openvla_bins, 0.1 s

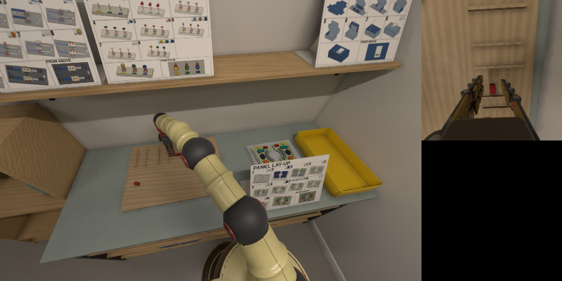R -262 69 1023, 0 64 77, -18 -76 63, 44. Base. Camera 903, 1 -64 -77

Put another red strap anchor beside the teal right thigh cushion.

127 128 129 128 128 128 85 128 128 128
